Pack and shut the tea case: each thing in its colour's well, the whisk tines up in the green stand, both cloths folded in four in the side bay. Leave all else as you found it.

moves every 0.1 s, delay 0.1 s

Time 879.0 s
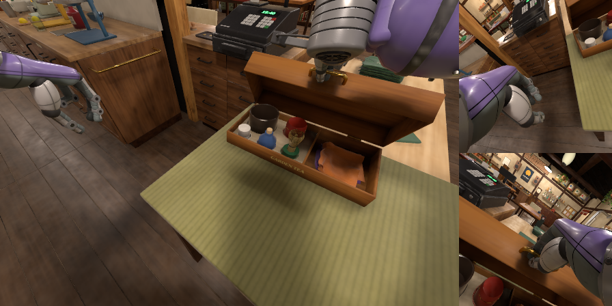C547 R553550353523591535551458575000t515542623i524552625m506550625r490542559e593505277 L427555319500600500478500403022t515472624i524435625m507435625r490459566e373525241 E503548

R480528471502500499500r500500501e491505509
R481531472502500499500t500502499e488509512
R483534474502500498500t501508497i499497498m500496498e485515515
R484536477503500497500t501512496i499494498m500494497r500500499e483517517
R485537479504500497500t501512496r500501497e481522518
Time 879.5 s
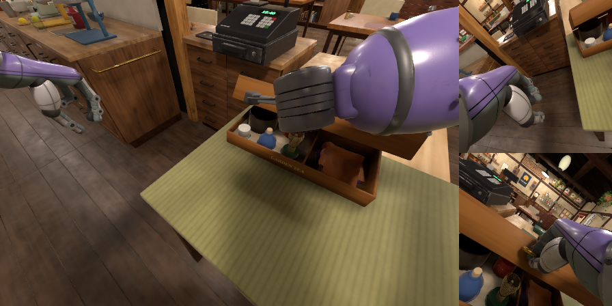C547 R544563339526589539550454573000t516542623i523552625m506550625r490542560e588509282 L427555319500600500478500403022t515472624i524435625m507435625r490459566e373525241 E503548

R488535483505500497500e479523517
R491531487505500497500r500501497e480520515
R493527490504500497500e479515512
R495522493503501497500e481509510
R496518495503501498500e480501509
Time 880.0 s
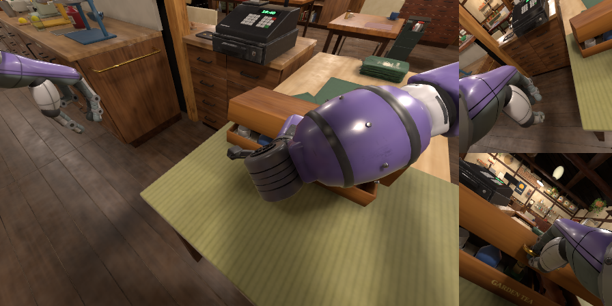C547 R538582330531583546546444569000t516543623i524551625m507549624r490543556e578520291 L427555319500600500478500403022t515472624i524435625m507435625r490459566e373525241 E503548

R498516496502500498500t501512496e481499507
R498513497502500498500e484499506
R499508499e487498504
R499507499501500500500i498494497m499494497e492500502 Le500500500
R500504499e495501501
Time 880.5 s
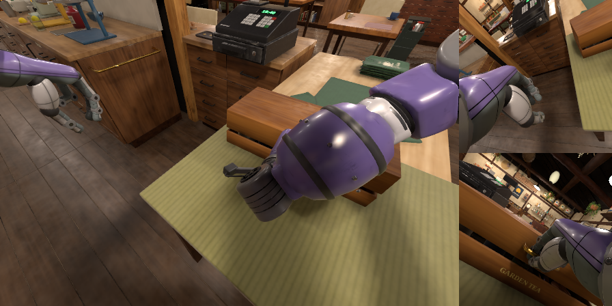C547 R537588329534580549545440566000t516543624i524551625m506549624r490543556e568519294 L427554319500600500478500403022t515472624i524435625m507435625r490459566e373524241 E503548

R500503500e495499501
R500504499500500499500i498494498
R500502500
R500502500
R500504499e496499501
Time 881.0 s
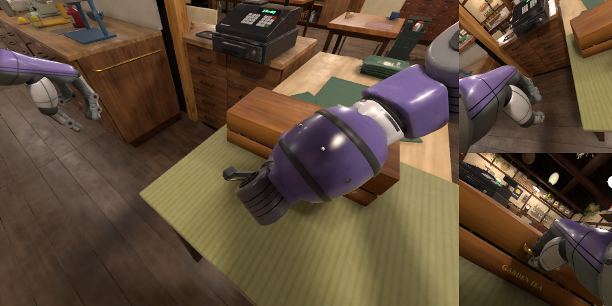C547 R537589328534579550544439566000t516543624i523551625m506548624r490543556e566520295 L427554319500600500478500403022t515472624i524435625m507435625r490459566e373524241 E503548

R500503500501500500500
R499502500
R500502500
R500501500
hold
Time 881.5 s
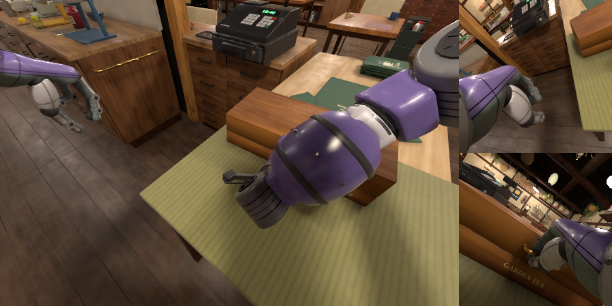C547 R536591328534579551544438565000t516543624i523551625m506548624r490543556e564521296 L427554319500600500478500403022t515472624i524435625m507435625r490459566e373525241 E503548

hold
R499500499e496499500
R499501498t500507497i499498499m500500499r500500501e494496501
R499501498t499490500i502512501m501515501r500498505
R498499497t499475501i501521501m501523501r500497507
R497493496t499471501i502523500m501526501r500499505e494492500
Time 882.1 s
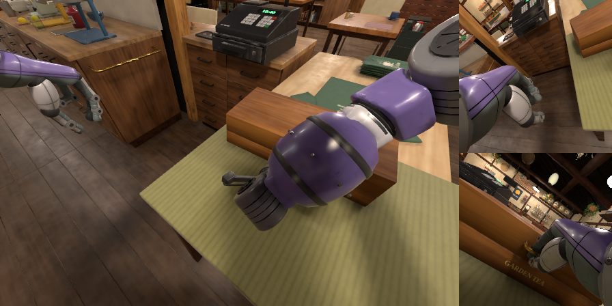C547 R536592327534579551544439565000t516540623i524557626m506554624r490542559e563520296 L427554319500600500478500403022t515472624i524435625m507435625r490459566e373525241 E503548

R497491495i499518499m500526501r500499506e489486501
R496490495i499511499m499525501e488484500 Le500499499
R495490495m499520500e490486499
R494489496498497500500i500501500m499515500e501488498
R491488498495494501500e510491496
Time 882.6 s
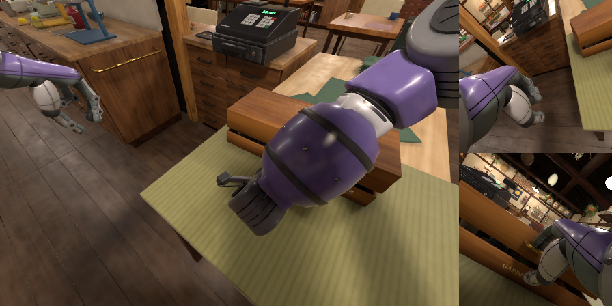C547 R533587324534579551544439566053t515514624i524580625m506585624r490540566e558515296 L427555319500600500478500403022t515472624i524435625m507435625r490459566e373524241 E503548

R488487500493491502500m500501501e513486494
R484486500492489502500m500494501
R482483500491487502500m501490501
R481483500491487502500
R480484502491486502500m500495500
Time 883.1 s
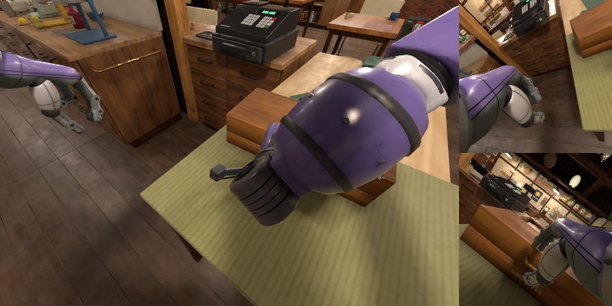C547 R525580324522586545532450581052t515514624i524580625m506582625r490540566e563507293 L427555319500600500478500403022t515472624i524435625m507435625r490459566e373525241 E503548

R479484503490485503500m500498500
R478483504489485503500e522489488
R478484504490485503500e521494490
R477484505490484503500
R477484505489484503500
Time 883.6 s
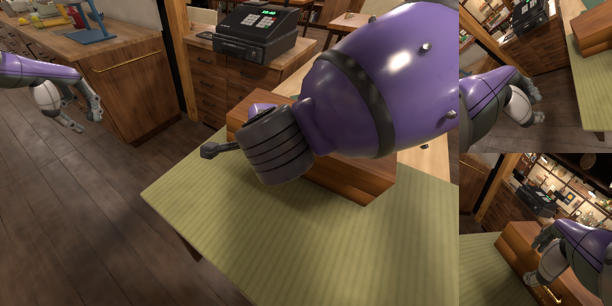C547 R513572325508594532509467594050t515514624i524580625m506579625r490540566e572499287 L427555319500600500478500403022t515472624i524435625m507435625r490459566e373525241 E503548

R479486505490486502500
R481487504492488502500
R486490503494491502500
R491494502496494502500
hold
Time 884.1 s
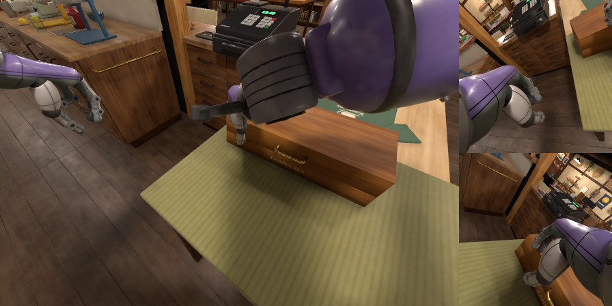C547 R503565327499598518489482598050t515514624i524580625m506579625r490540566e576496283 L427555319500600500478500403022t515472624i524435625m507435625r490459566e373525241 E503548

hold
R500500500
hold
hold
hold
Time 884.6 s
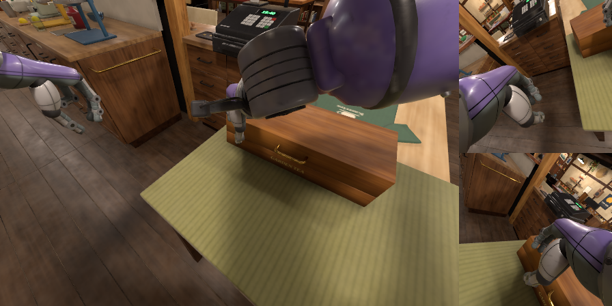C547 R502565327498598517488483598050t515514624i524580625m506579625r490540566e577496283 L427555319500600500478500403022t515472624i524435625m507435625r490459566e373525241 E503548

hold
hold
hold
hold
hold
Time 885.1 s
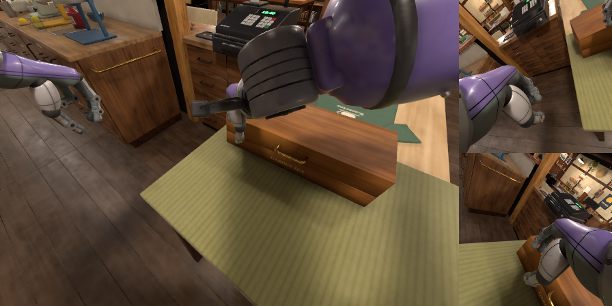C547 R502565327498598517488483598050t515514624i524580625m506579625r490540566e577496283 L427555319500600500478500403022t515472624i524435625m507435625r490459566e373525241 E503548

done
